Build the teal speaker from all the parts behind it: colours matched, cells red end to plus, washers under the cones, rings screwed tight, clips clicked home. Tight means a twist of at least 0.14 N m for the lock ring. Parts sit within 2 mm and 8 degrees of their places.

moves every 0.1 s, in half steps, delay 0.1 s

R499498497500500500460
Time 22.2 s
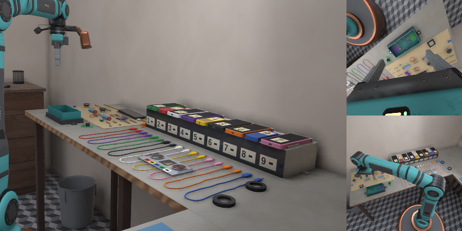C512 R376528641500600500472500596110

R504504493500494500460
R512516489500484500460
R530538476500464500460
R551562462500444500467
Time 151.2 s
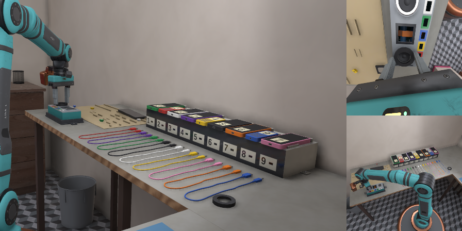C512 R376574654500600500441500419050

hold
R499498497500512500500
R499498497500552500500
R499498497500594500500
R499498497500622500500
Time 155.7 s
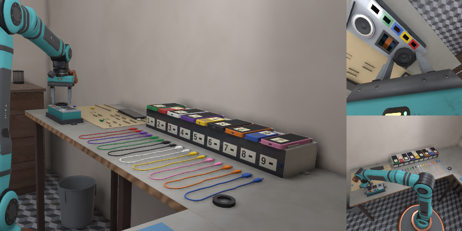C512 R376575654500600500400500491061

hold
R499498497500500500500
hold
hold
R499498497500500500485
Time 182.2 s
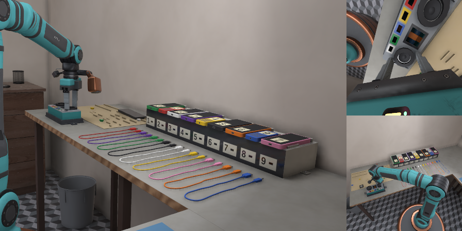C512 R393574631500600499510501600061

R498498499502370501500
R499498497502368501500
R499496497501368498500
R499498497501368498500
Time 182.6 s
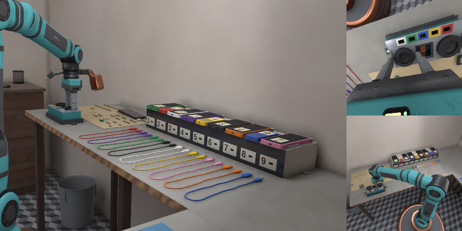C512 R393574631500600500433500575061

R498498496500368500500
R499498497500368500500
R498496499501368503500
R498496499502368501500
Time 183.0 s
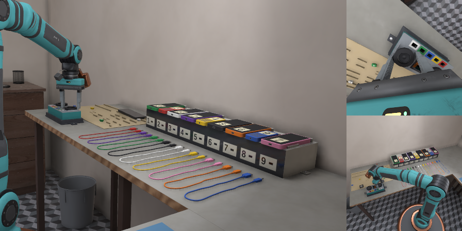C512 R393575631501600500400501501061

R498498499500374500500
R499498497500410500500
hold
hold
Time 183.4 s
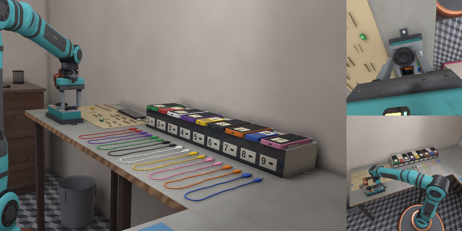C512 R393574631501600500427501431061

R499498497500500500500
hold
R498498499500500500485
hold
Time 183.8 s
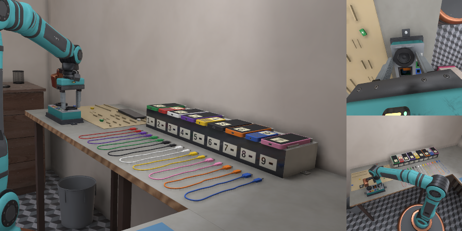C512 R393575631500600500431500428061

hold
hold
R499496497500506500500
R499498497500542500500
R499498497500586500500
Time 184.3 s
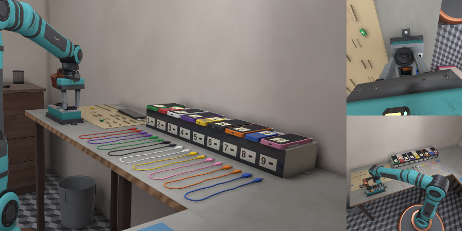C512 R393574631500600500431500428050

R499498497500618500500
R499498497500626500500
R499498497501628498500
R498498499501630498500
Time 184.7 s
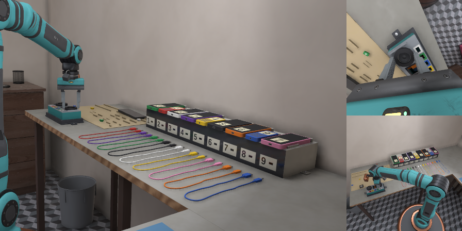C512 R393575631500600500404500472050

R497498498500630500500
R498498499500630500500
R498498499501630498500
R499498497501630498500
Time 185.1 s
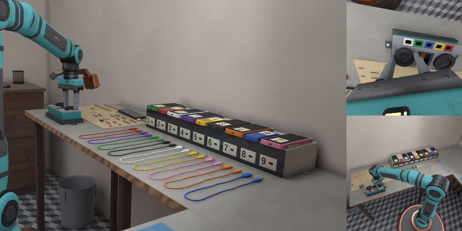C512 R393575631500600500420500559050

R499498497500630500500
R499498497500630500500
R498498499500630500500
R498498499500628500500
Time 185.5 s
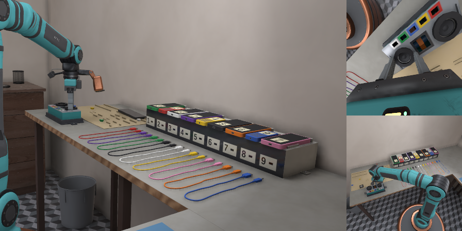C512 R393575631500600500489500599050

R498498499500628500500
R498498499500624500500
R498498499500590500500
hold
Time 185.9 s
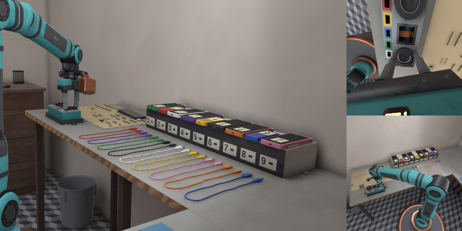C512 R393575631500600500564500577050

hold
hold
R499498497500504500500
R499496497500508500500
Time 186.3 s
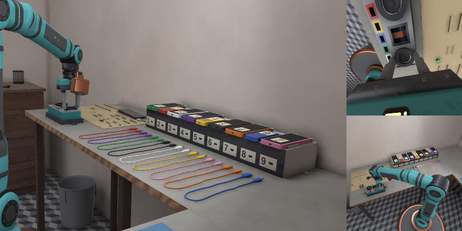C512 R393575631500600500577500563050

hold
hold
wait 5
R499496497500504500511
hold
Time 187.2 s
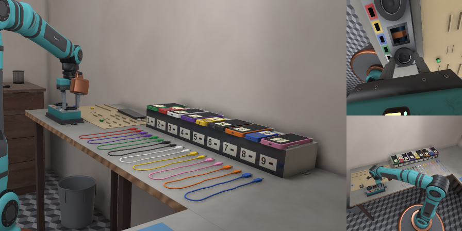C512 R393575631500600500578500562050

hold
hold
hold
hold
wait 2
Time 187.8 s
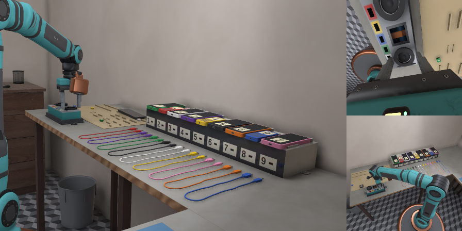C512 R393575631500600500579500561061

R498498499
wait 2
R497484501
R496470507
R490462534
R482466565501498498491
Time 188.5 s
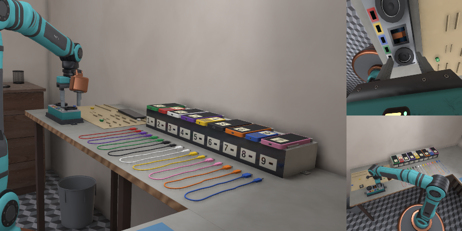C512 R393573632500600500579500561061

R474480602499496497500
R467490624500494500500
R464500639500492500500
R465502642
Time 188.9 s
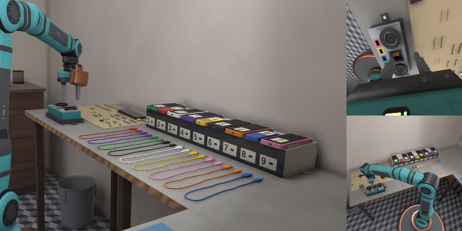C512 R389568648501600500578500563052

R463502641501494498500
R466506633501494498500
R470528612
R479550584502496501500
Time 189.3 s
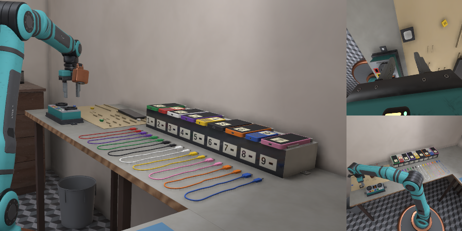C512 R383569673501600499575500566052

R487558546
R494546520
R499526502
hold
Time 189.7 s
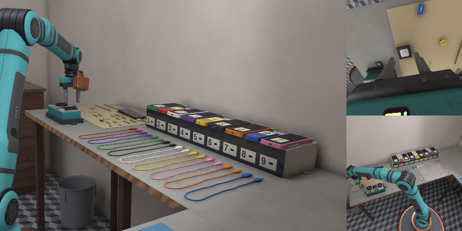C512 R380579685501600499574500567052

hold
hold
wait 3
R498510499
R499524497
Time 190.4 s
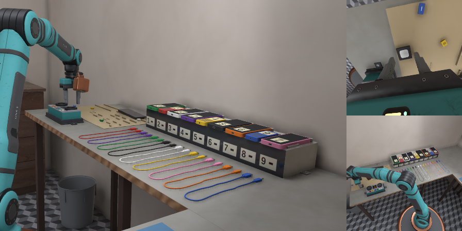C512 R380580685501600500574500567052

R499534497
R499534497
R499524497
R498512499502500501500
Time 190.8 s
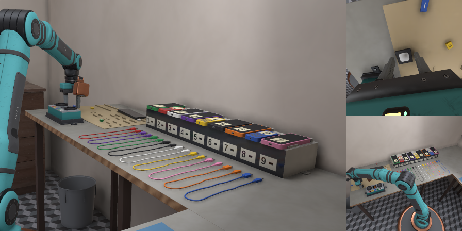C512 R380586685501600500574500567052

R499502497
hold
hold
R498498499500500500477
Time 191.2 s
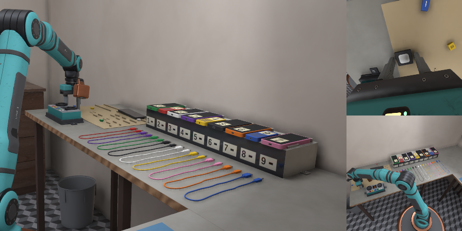C512 R380588685500600500574500567052

hold
hold
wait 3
R498484496
R498466496
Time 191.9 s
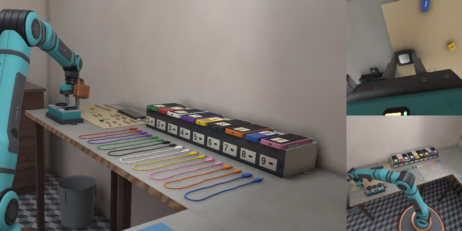C512 R380588685500600500574500567041

R498436496
R499414490
R502408463500502500500
R507422431500504500500
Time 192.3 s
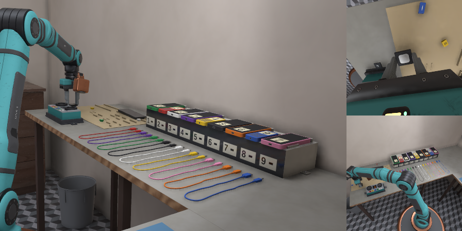C512 R380579685500600500574500567041

R510448397500506500500
R511474376500506500500
R512492365500506500500
R513496363500506500500
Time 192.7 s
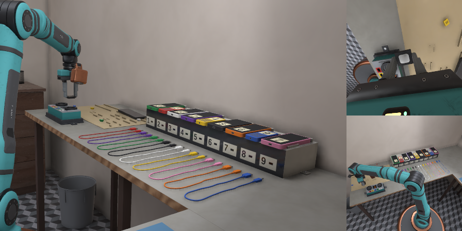C512 R382568669500600501576500565041

R512498379498506499500
R508502400498506499500
R505512434
R502520463
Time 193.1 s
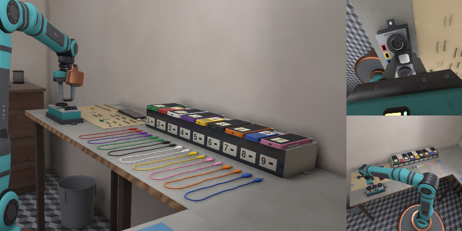C512 R384569647500600501579499562041

R501516484
hold
hold
hold
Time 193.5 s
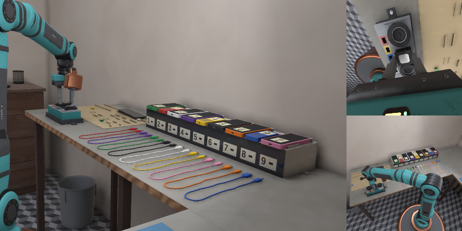C512 R385572642500600500579500561041

hold
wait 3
R500504500503500499500
R500508500506500499500
R500512500508500498500
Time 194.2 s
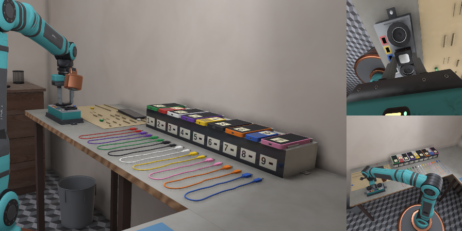C512 R385572642500600500579499561041

R498510499508502498500
R498510499
R499506497
hold
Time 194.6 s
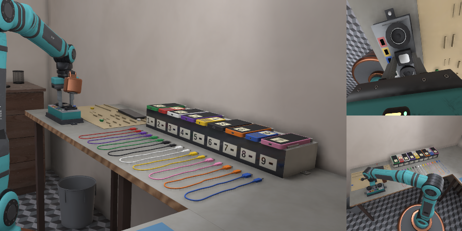C512 R385574643501600505580496560041

R499500494
R498500492
hold
R499502494497498501500
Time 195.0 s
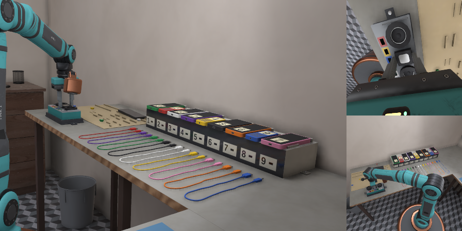C512 R385575642501600505580496560041

R499502497494498501500
R498500499493500500500
R498500499493500500500
hold
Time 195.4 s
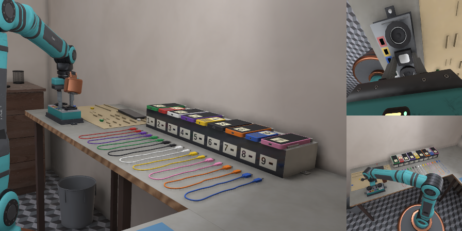C512 R385575642501600502579498561041

R500498500497500501500
hold
hold
hold
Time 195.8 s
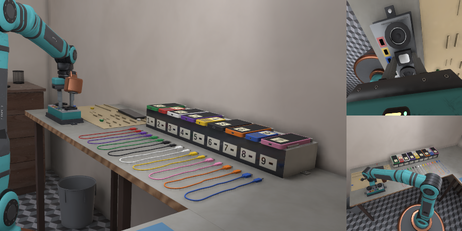C512 R385575642500600500579500561041

R498508499
R498516499
R498524499
R498530499
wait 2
R498518499
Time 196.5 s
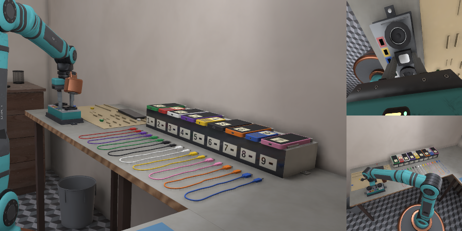C512 R385576642501600500579499561041

R498510499
R498500499
R498492499
R498490499
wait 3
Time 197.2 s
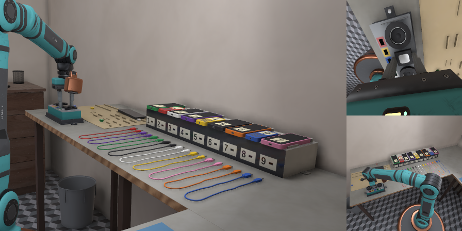C512 R385576643501600500579500561041

hold
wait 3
R499498497
R499502497500500500510
R499502497500500500506
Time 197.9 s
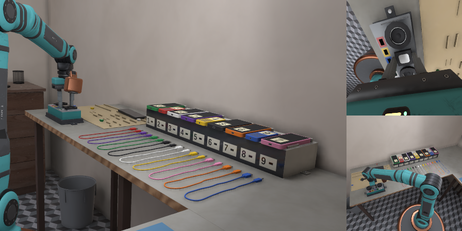C512 R385575642501600500579499561041

hold
hold
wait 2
R498482499
R503468499500494500500
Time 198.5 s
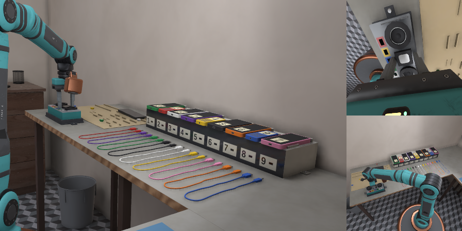C512 R385576642501600500579500561047

R516450505501474498500
R532448514502450497475
R545464522504428493500
R555486526504412491500
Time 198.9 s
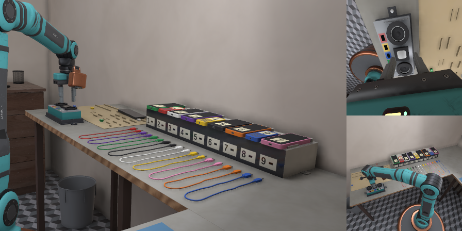C512 R387569644501600501570499571043

R559504527502406489500
R562506529502402489500
R562506529500402488500
R562504529502402487500
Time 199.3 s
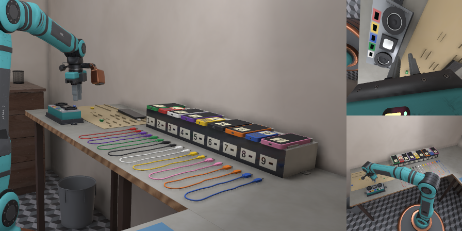C512 R396568648505600503528495596022

R561506528500404486500
R561506528498404484500
R562506529496404483500
R562506529496404483500
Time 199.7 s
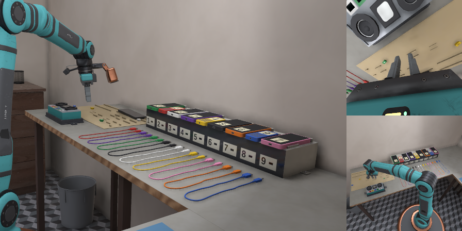C512 R408570654509599508467496594022

R561506528495404482500
R561506528493404481500
R560506529491404480500
R561506530491404480500
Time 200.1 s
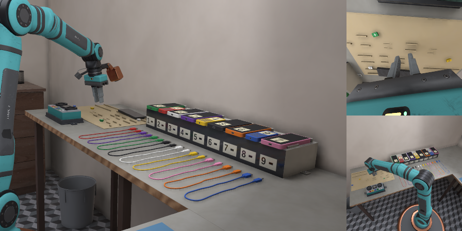C512 R420571660514598512415506552022

R562504529491404480500
R561504528490406479500
R562504529488406478500
R561504528486406477500
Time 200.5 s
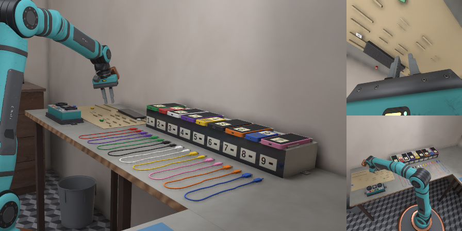C512 R430573665518597515402518501022

R561506528485406476500
R562506529485406476500
R562504529484406473500
R562504529484408473500
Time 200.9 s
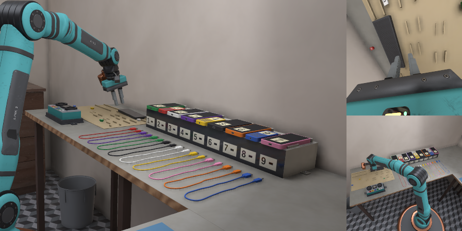C512 R443574671522596519426529439022

R561506528482408472500
R561504528481408471500
R561506528479408470500
R562504529477410469500
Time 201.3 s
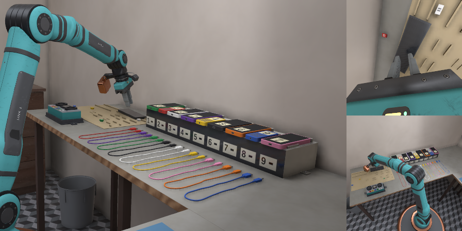C512 R453576676526594523470530409022

R562504529477410469500
R560504529477412469500
R556504524478418471500
R548506522480430472500
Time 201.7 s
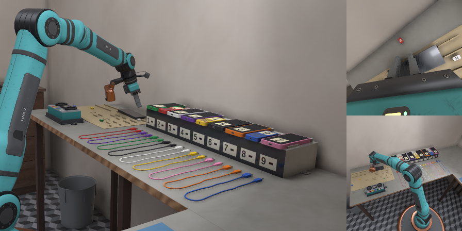C512 R466577683530592526537514408022

R533516515484450480500
R518522509492472487500
R508518503
hold
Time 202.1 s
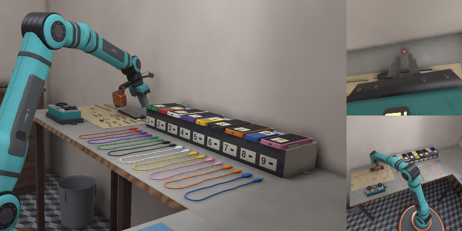C512 R473580686533590528567498426022

R499498497501500498500
hold
hold
hold
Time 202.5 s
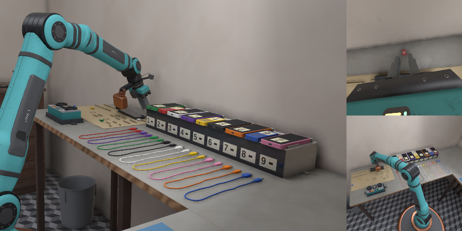C512 R473582686534590528568498427022

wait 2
R500500500502498501500
R503506502503496502500
R509516504506492502500
R513524506508492503500
R512526508506494502500
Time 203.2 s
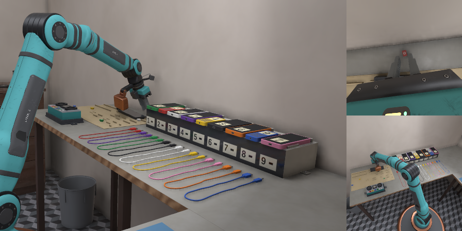C512 R474583687532590531570499428022

R509522508
R504512505
R502506501
R500500500
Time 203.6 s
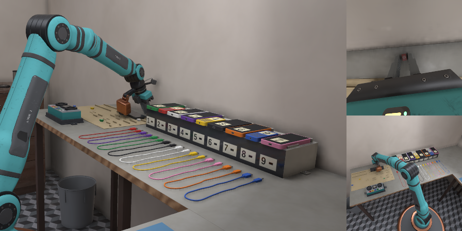C512 R476588689531589534572502430022

R500498500500500500478
hold
hold
hold
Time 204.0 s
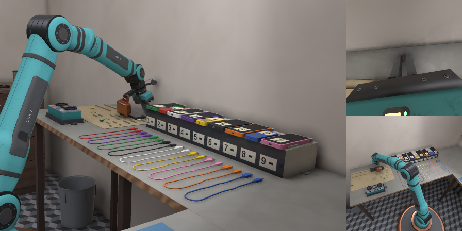C512 R476588689531589534572502430011

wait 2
R499484497
R495468497
R482444495500508500500
R462430492499518502500
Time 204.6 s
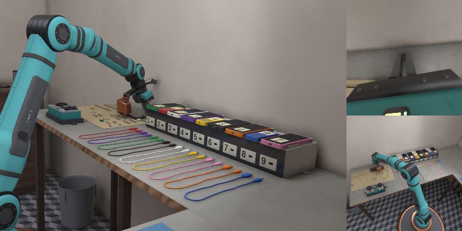C512 R476586689531589534572502430011

R429442487498534503500
R402466482497546505500
R377492480496558502500
R369500477496562499500
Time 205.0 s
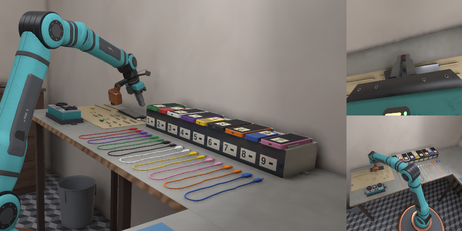C512 R466577687534590527558502419011

R366504475497564498500
R372506476499562497500
R389518480501554496500
R413530484501544496500
